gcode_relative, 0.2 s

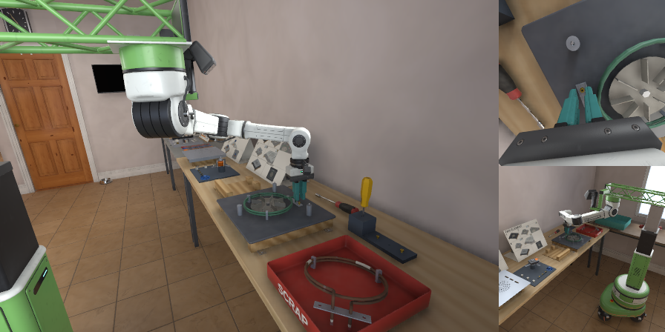R 790 68 83, 0 0 -100, -99 14 0, 15. Base. Camera 281 -658 479, 37 88 -29, 91 -40 -5

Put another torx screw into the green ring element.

G91 G1 X0.1 Y-21.3 Z25.6
